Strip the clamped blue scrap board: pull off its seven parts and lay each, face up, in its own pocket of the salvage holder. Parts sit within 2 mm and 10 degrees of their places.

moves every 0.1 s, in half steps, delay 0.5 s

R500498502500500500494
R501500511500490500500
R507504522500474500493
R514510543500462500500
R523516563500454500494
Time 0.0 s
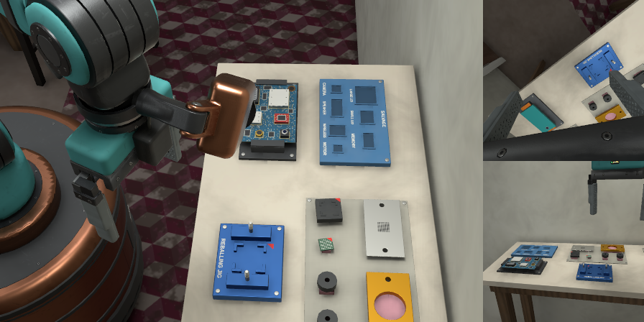C551 R467644352500600500548500588110

R529524581500454500500
R532528586500452500493
R532530586500454500500
R531528582500454498493
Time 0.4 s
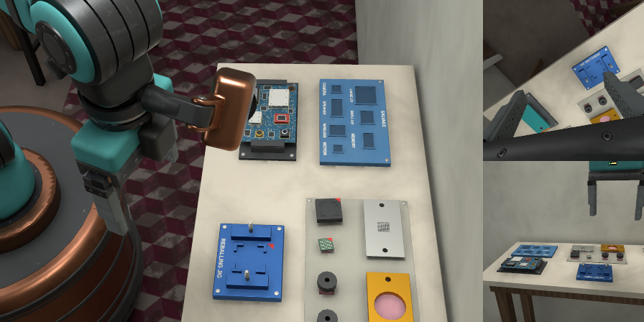C551 R468645354500600500540500592097

R529530581500454498500
R528530579500454498494
R528534579502452500500
R528532577502454500493
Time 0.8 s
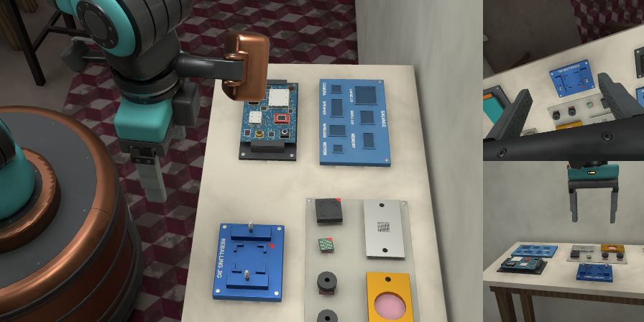C551 R473650367500600500513500599084

R529534575502454500500
R527534573500454500494
R526536570500452500500
R524536568500452498493
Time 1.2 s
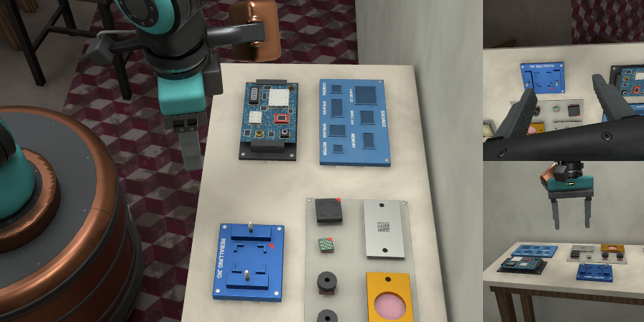C551 R479655381500600499484501599071

R523538565502454499500
R523538565502454499494
R523540563502454500500
R523542563500454500493
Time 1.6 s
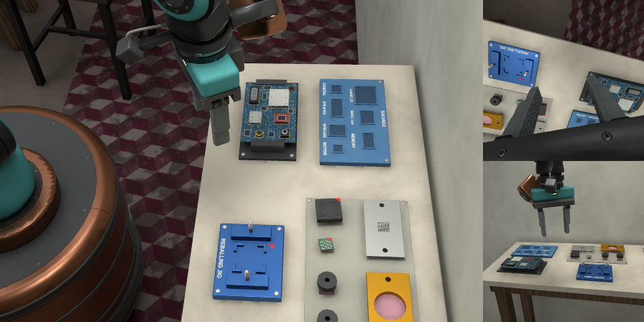C551 R484662394499600499457500590058

R522542559500454500500
R521542559500454500494
R519544556502452500500
R520544554502454500493
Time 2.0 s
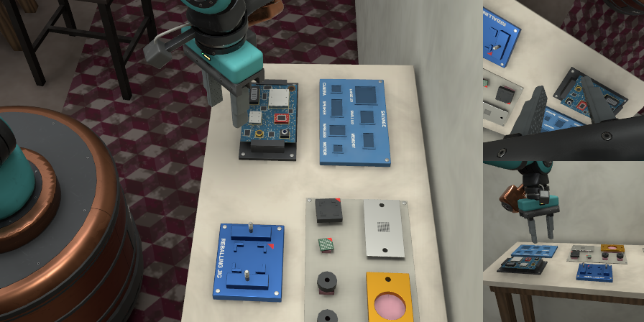C551 R488669406500600500433500574045

R517542547500454500500
R515536541500454498500
R509526531500452498500
R505516520502454500500
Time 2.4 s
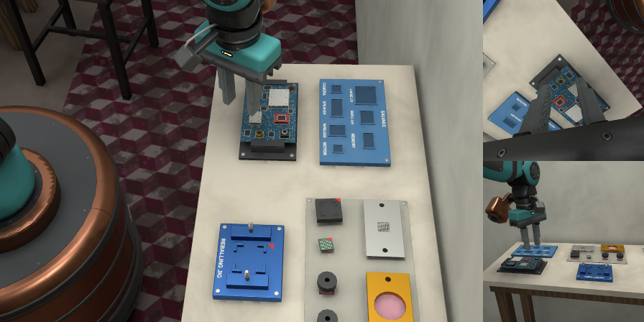C551 R493677416500600499415500552032

R501508511502464500500
R501502504500480500500
hold
R498498500500498500500
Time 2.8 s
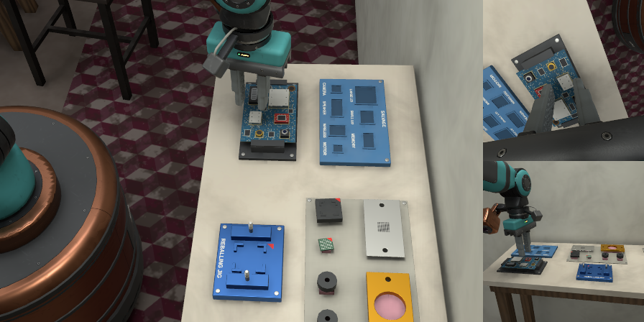C551 R496684424500600499403500526025

hold
hold
hold
hold
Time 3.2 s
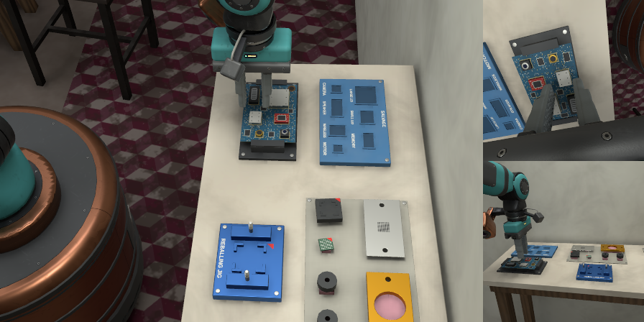C551 R497686426500600500400500507025

R498496501
R496494501
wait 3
R498500500
R500510502
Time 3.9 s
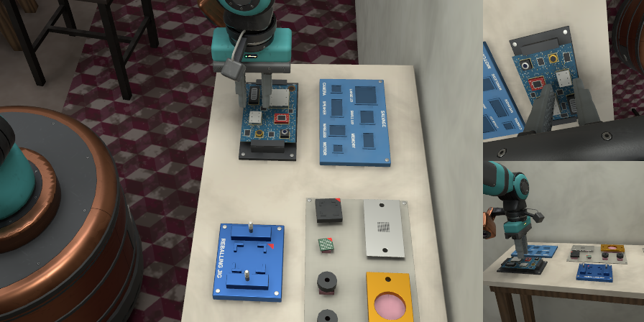C551 R497686426500600500400500506025

R501524504500500498500
R501532504
R500534502
R498530501
R498526501
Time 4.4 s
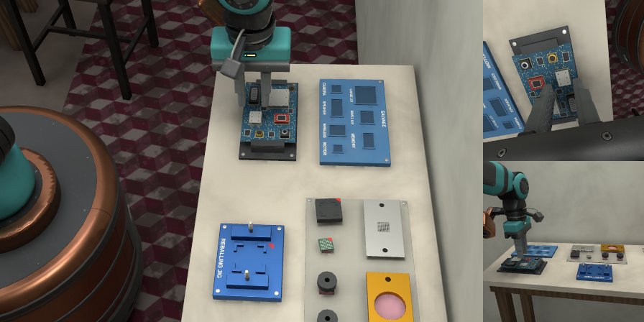C551 R496686426500600500400500506025

R498520500
R498514500
hold
hold
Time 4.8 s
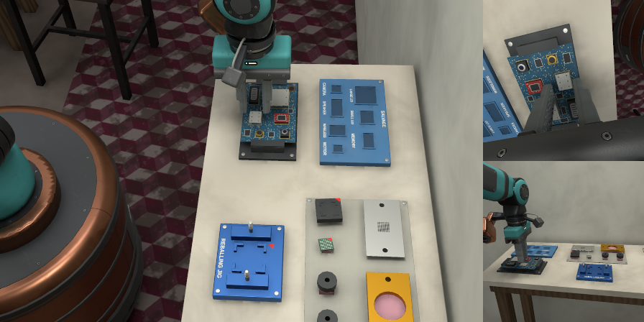C551 R497691427500600500400500506025

hold
R498498500500502500475
hold
hold
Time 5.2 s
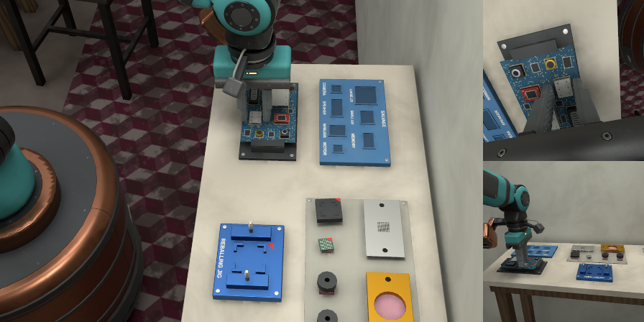C551 R497695427500600500400500506025

hold
hold
R498492500
R498488500
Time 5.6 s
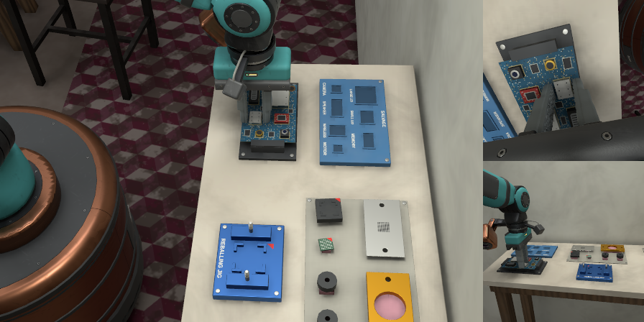C551 R497696427500600500400500506019

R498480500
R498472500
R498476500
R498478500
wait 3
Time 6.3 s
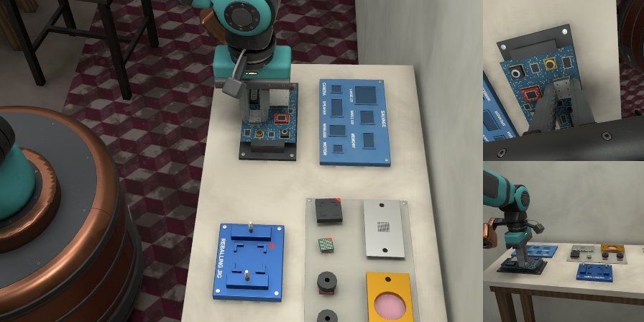C551 R497694427500600500400500507018

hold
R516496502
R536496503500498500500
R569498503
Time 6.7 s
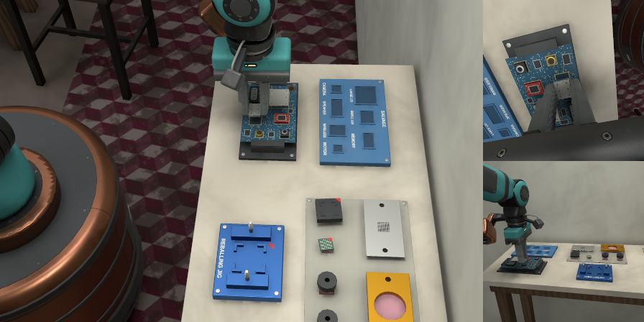C551 R497691427500600500400500507019

R596498503
R614498505
R620498505
R618500505
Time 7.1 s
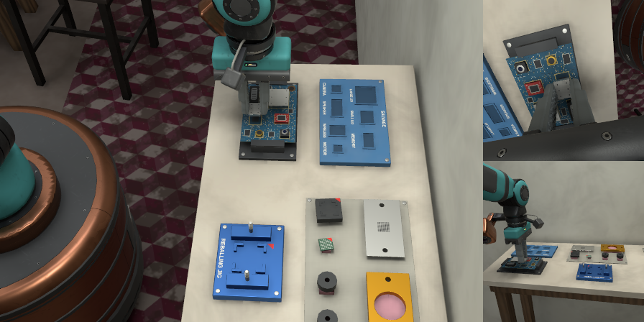C551 R497691427500600500400500507018

R616502504
R604510503
R588516503
R559522502
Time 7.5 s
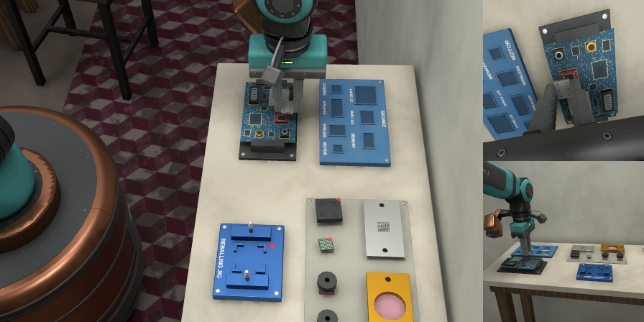C551 R512690428500600500400500506018

R535522500
R515520499
R504518499
R500516500
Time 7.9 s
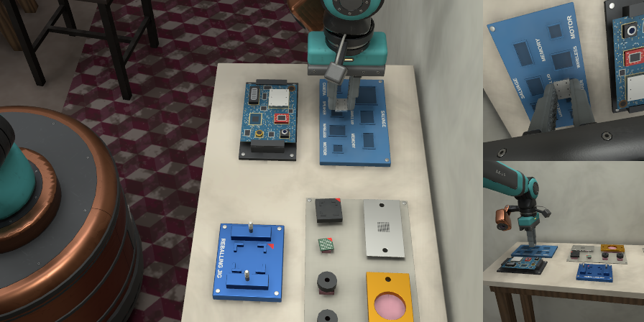C551 R533691428500600500400500506018

R498510500
R498504500
hold
hold
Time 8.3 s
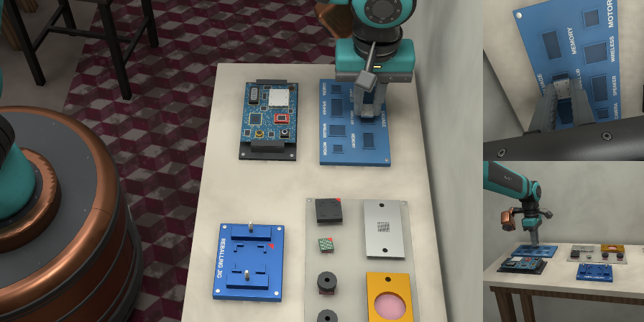C551 R541696429500600500400500506018

R496498499500498500510
R496498499500498500507
hold
R498498500
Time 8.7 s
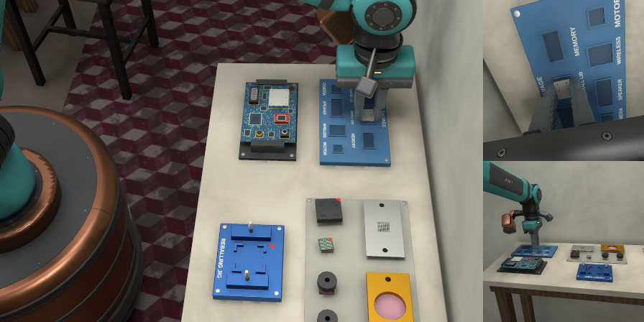C551 R542698429500600500400500506018

hold
hold
R498490500
R496482499
R482470500
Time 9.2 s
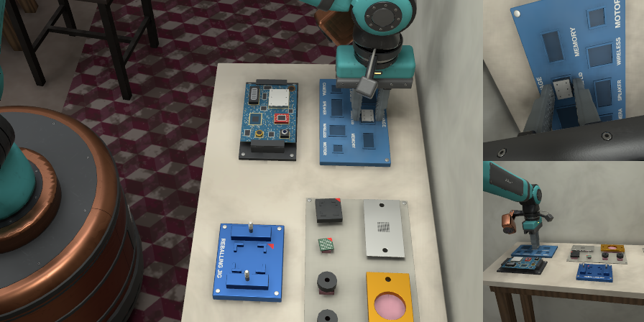C551 R542698429500600500400500505025

R460460496
R439466495
R450478496
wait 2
R498500500500502500500
hold
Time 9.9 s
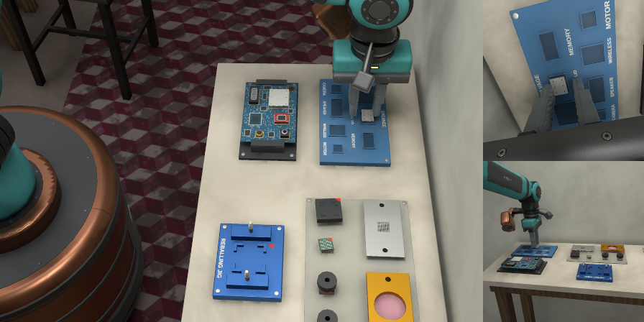C551 R539695429500600500400500505025

hold
R498496500
R490494500500500500504
R478490499
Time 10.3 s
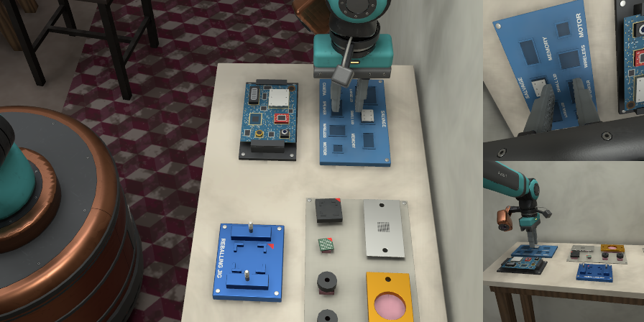C551 R533692428500600500400500505025

R458488496
R434490494
R417494494
R407496493
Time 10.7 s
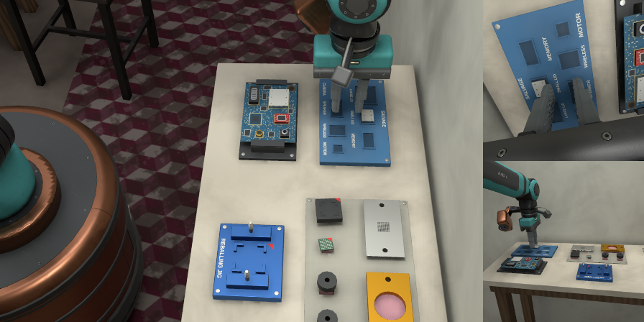C551 R533692428500600500400500506025

R413496493
R421498493
R442500494
R460506496
